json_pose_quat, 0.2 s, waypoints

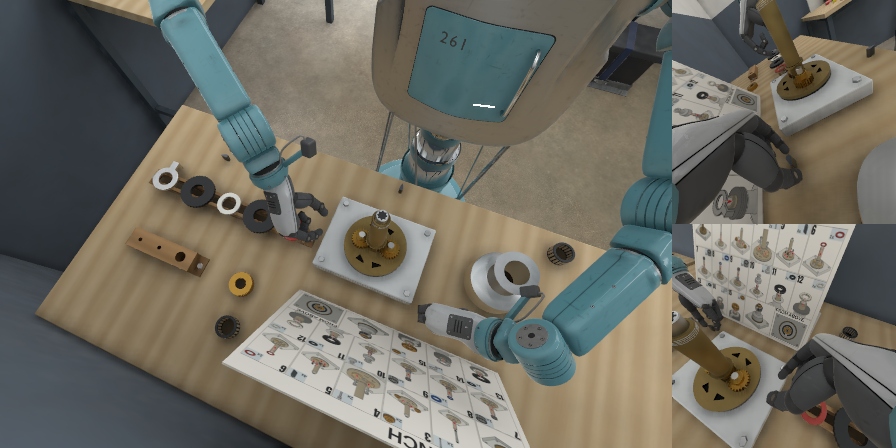R 443 -164 112, -35 47 -81, 93 11 -34, 12, tips 15 27 125, 15 66 125, 6 43 74. L 507 113 22, -17 -3 -99, -18 98 0, 16, tips 15 -25 125, 15 -68 125, 6 -44 75. Base. Camera 643 -20 725, -32 -17 -93, -39 92 -4
{"right": {"position": [0.443, -0.164, 0.112], "rotation": [0.307, -0.666, -0.679, -0.048], "gripper": 0.012, "thumb": [0.015, 0.027, 0.125], "index": [0.015, 0.066, 0.125], "middle": [0.006, 0.043, 0.074]}, "left": {"position": [0.507, 0.113, 0.022], "rotation": [0.086, 0.088, -0.992, 0.007], "gripper": 0.016, "thumb": [0.015, -0.025, 0.125], "index": [0.015, -0.068, 0.125], "middle": [0.006, -0.044, 0.075]}, "base": [0.000, 0.000, 0.000]}

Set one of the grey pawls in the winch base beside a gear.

{"right": {"position": [0.442, -0.164, 0.112], "index": [0.015, 0.065, 0.125]}, "left": {"position": [0.508, 0.113, 0.021], "rotation": [0.091, 0.089, -0.992, 0.005], "gripper": 0.008, "thumb": [0.015, -0.031, 0.125], "index": [0.015, -0.064, 0.125], "middle": [0.006, -0.044, 0.074]}, "base": [0.000, 0.000, 0.001]}
